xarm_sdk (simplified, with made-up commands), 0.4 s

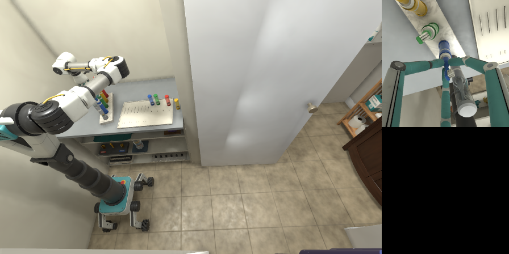R 503 -21 195, -3 -3 -100, -73 -68 4, 8, tips 0 -9 198, 10 7 199, -8 6 199. Base. Camera -407 -776 998, 59 7 -81, -2 -100 -9
arm.set_servo_cartesian([503.2, -21.1, 195.4, 177.8, 0.0, -47.0])
arm.set_gripper_position(38)
arm.move_thumb(0.0, -8.9, 198.2)
arm.move_index(10.2, 6.6, 198.7)
arm.move_middle(-8.1, 5.9, 198.7)
base.move(0.0, 0.0, 0.0)

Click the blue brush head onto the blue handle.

arm.set_servo_cartesian([503.1, -20.5, 202.4, 178.0, 0.0, -47.1])
arm.set_gripper_position(44)
arm.move_thumb(0.0, 6.6, 192.6)
arm.move_index(-10.4, -6.1, 189.4)
arm.move_middle(12.3, -7.3, 189.4)
base.move(0.3, 0.0, 0.0)
